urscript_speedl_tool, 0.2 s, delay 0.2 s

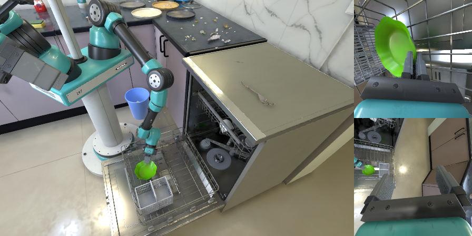R -230 193 286, 78 62 -2, 41 -55 -73, 94. L -174 1034 605, -22 77 -60, 1 62 79, 6. Camera 1128, 1 72 70, 100 -2 0

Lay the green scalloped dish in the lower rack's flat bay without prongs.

speedl(in_tool([0.000, 0.000, 0.000, 0.00, 0.00, 0.00]), a=5) # right
rq_move(0) # right
speedl(in_tool([0.000, 0.003, 0.002, 0.00, 0.00, 0.00]), a=5) # left
rq_move(254) # left
